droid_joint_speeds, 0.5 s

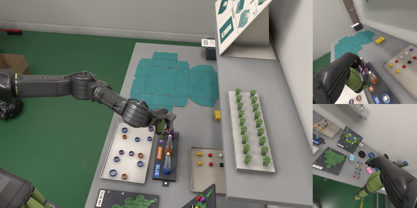R joints 120 36 -81 109 -94 96 -107, 445 -103 333, 0 0 -100, 100 0 0, 96, tips 15 -12 123, 21 106 124, 4 106 125, -13 107 122, -28 104 102. L joints 76 34 -63 71 29 -108 116, 633 359 137, 30 4 -95, 1 -100 -3, 10, tips 17 -28 106, 18 -62 108, 7 -43 69, -10 -41 61, -21 -40 55. Torso joints 347. Base. Camera 787 -288 913, -21 69 -69, 95 30 1

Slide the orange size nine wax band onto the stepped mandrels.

[0.00, 0.00, 0.00, 0.00, 0.00, 0.00, 0.00, 0.00, 0.000, 0.000, 0.000, 0.000, 0.000, 0.000, 0.000, 0.000, 0.000, 0.000, 0.000, 0.000, 0.000, 0.000, 0.000, 0.01, -0.07, -0.01, -0.14, -0.03, 0.07, -0.03, 0.93, 0.000, 0.000, 0.000, 0.000, 0.000, 0.000, 0.000, 0.000, 0.000, 0.000, 0.000, 0.000, 0.000, 0.000, 0.000, 0.000, 0.000, 0.000, 0.000]
